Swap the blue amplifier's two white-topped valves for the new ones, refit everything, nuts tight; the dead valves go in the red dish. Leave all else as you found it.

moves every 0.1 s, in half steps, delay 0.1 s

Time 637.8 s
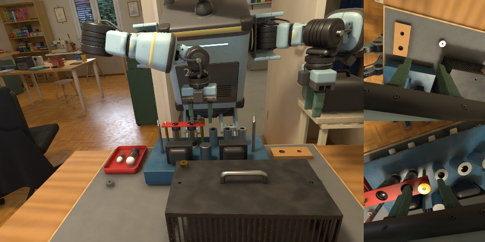C524 R513588429500600500599500484051e438513433 L592576404500600500488500401050e655528447

R492462477500480500500
R484464454500454500500
R479480429500436500500e482504505
R473500413500428500500e487518500
R472512411500420500500e489546495
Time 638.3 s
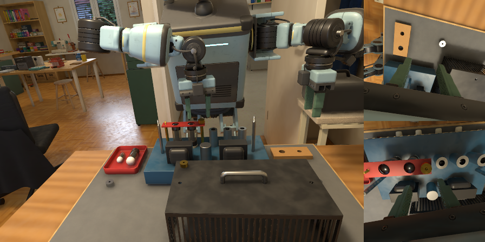C524 R510580420500600500599500513051e435512434 L592576404500600500488500401050e655528447

R474514417500414500500e489550495
R476514420498412499500e502534494
R474516417498412501500e508524494
R475516415498412501500e512524493
R475518415498416499500e519520491
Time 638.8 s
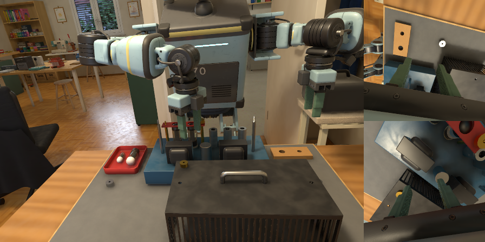C524 R503583398500600501562500578051e434521433 L592576404500600500488500401050e655528447

R476514424498426499500
R483510445498444499500
R489508466499464502500
R494502484499482502500
R499500496
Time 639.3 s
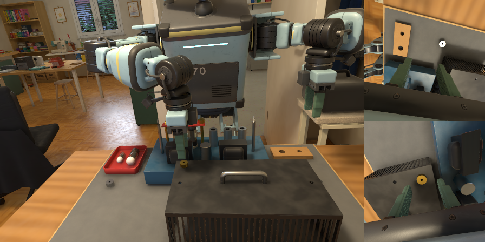C524 R497587381500600500509500600051e439526431 L592576404500600500488500401050e655528447

hold
hold
R500522500498500499485
R500542500
R498550499
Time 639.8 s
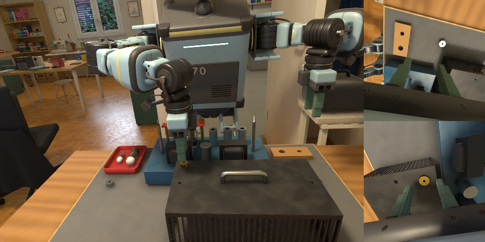C524 R497590380500600500506500600039e439526431 L592576404500600500488500401050e655528447

R501540498
R500526500
hold
hold
hold
R500500500500500500465
